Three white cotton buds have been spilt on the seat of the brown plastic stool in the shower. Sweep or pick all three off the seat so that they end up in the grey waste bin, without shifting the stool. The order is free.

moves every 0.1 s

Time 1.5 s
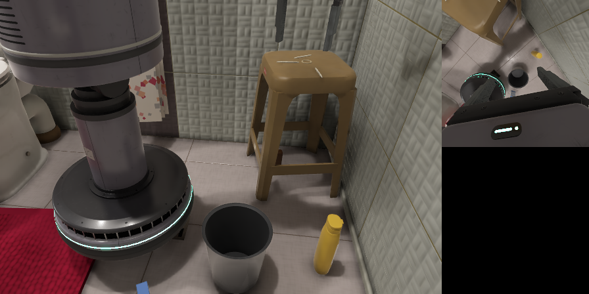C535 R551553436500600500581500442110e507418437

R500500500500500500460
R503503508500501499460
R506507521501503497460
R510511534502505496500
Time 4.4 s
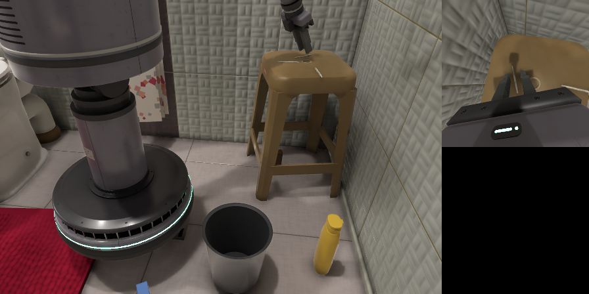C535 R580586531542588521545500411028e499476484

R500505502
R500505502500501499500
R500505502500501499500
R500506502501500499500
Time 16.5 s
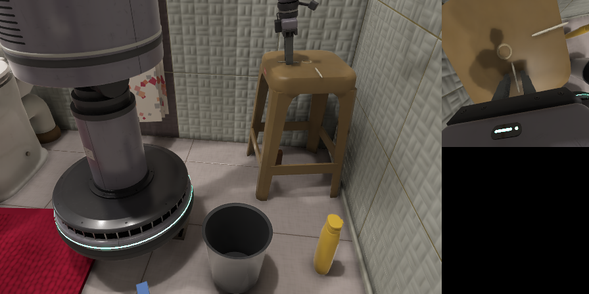C535 R562592517514599499492500400028e499477483

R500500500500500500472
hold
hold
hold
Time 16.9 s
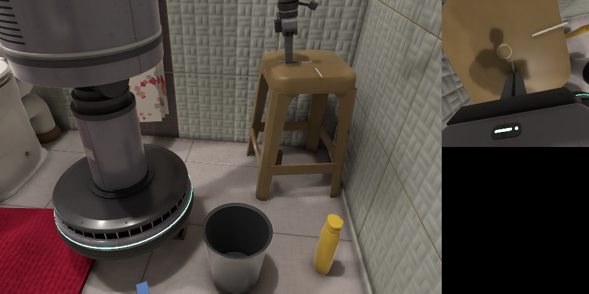C535 R562592517514599499492500400002e499477483

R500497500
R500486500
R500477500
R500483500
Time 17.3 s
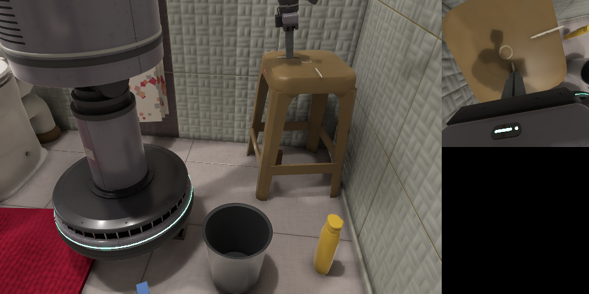C535 R563587517514599500493501400002e501469484

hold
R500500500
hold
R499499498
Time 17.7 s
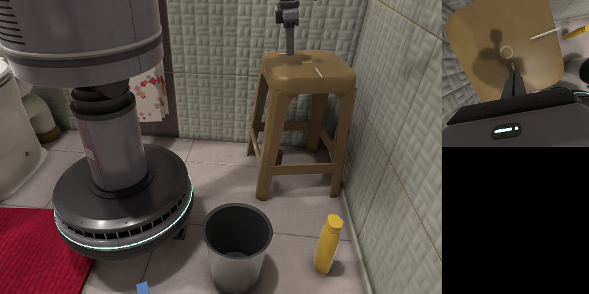C535 R563585517514599499493500400003e501468484

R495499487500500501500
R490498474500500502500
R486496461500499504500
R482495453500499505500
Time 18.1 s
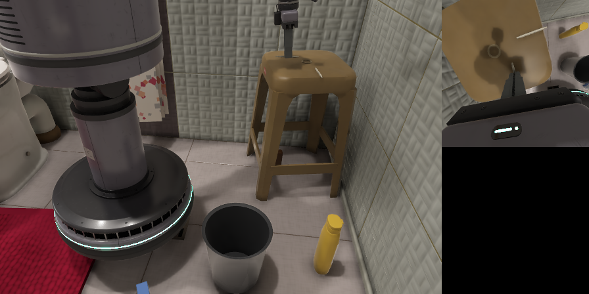C535 R559584506511599500493501400002e504458480

R481496450501500505500
R481497450500500505500
R480500450500500505500
R480503450500499505500
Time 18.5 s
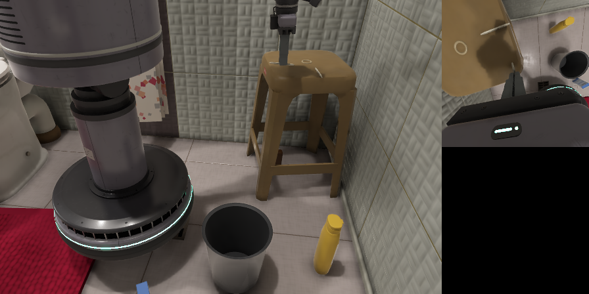C535 R550583484505600502494502400002e509446469

R482507450500499505500
R482511450500500504500
R482516452500500504500
R483519453499499503500
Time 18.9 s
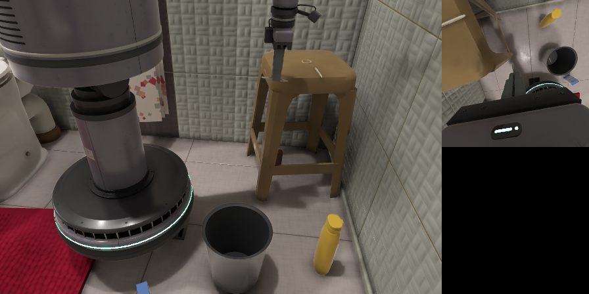C535 R542588462499600503494503400002e513446454

R484523454499499503500
R484525456500500503500
R484527457500500502500
R484529457499500502500
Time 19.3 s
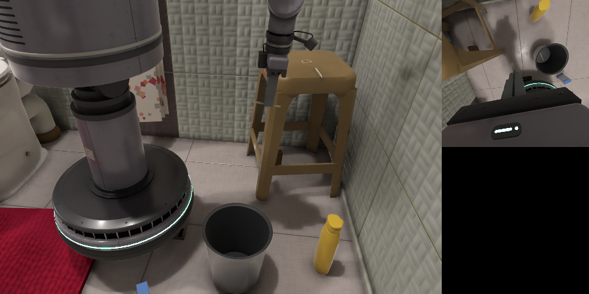C535 R534599442494600504495504400002e515455439

R484530458
R484530459499499501500
R484531460
R484532460499500500500
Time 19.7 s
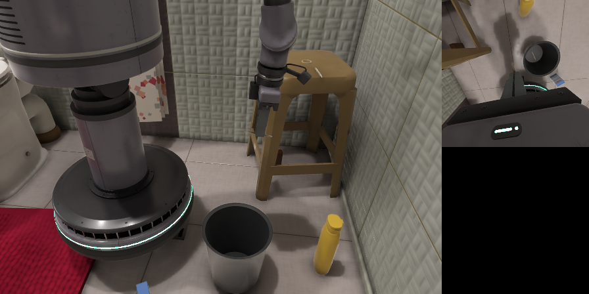C535 R527612424492600504496503400002e513467425

R484534461
R484535463
R484536465
R484537466
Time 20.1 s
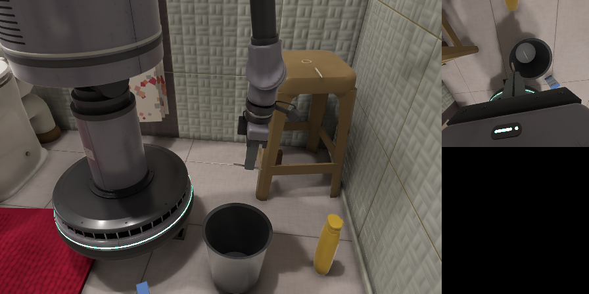C535 R520628408492600504496504400002e506483412

R485537469
R487535474499500498500
R491526482
R495516489498499499540
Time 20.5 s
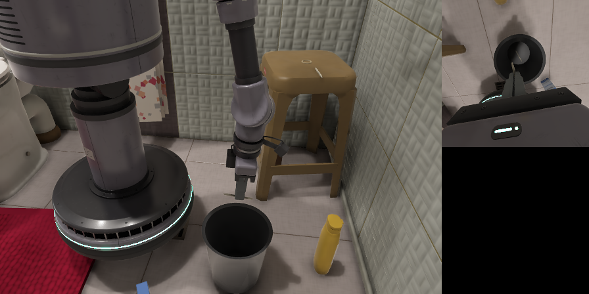C535 R514642396493600504495504400002e495499405

R498509495499499499540
R500504498499500499540
R500501499499500500540
R500500500500500500540
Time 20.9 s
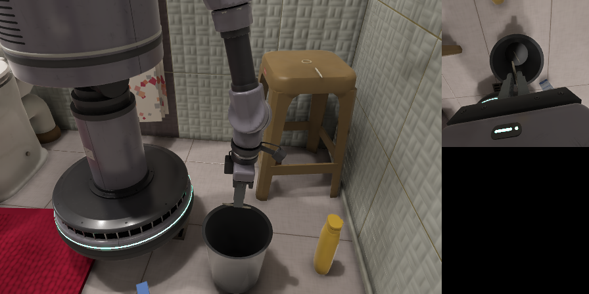C535 R513645395493600503496502400022e493502406

R501500500500500500540
R501500500500500500540
R500500500500500500540
R500500500500500500540
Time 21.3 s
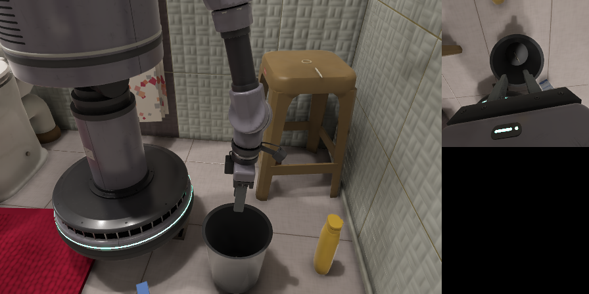C535 R513645395494600503496503400042e493502406

R500500500500500500540
R500500500500500500538
hold
R500500500
